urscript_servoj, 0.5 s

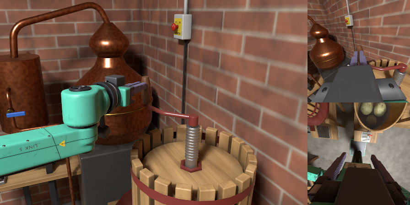R joints 154 7 -94 66 150 -115 71, 326 12 1384, 0 0 -100, 0 -100 0, 80. L joints 49 85 -52 69 1 -25 89, 549 712 1236, 74 67 -10, 67 -74 0, 5. Torso joints 822. Camera 339 90 1427, 35 87 -34, 93 -37 0
servoj([2.6822, 0.1230, -1.6442, 1.1573, 2.6195, -2.0129, 1.2471]) # right
rq_move(0) # right
servoj([0.8499, 1.4750, -0.9161, 1.2022, 0.0230, -0.4407, 1.5496]) # left
rq_move(239) # left
set_torso([0.822])

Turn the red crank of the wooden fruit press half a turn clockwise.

servoj([2.6779, 0.1156, -1.6447, 1.1469, 2.6169, -2.0161, 1.2447]) # right
servoj([1.3085, 0.9023, -0.9490, 0.3695, 0.0024, -0.1795, 1.1293]) # left
rq_move(230) # left
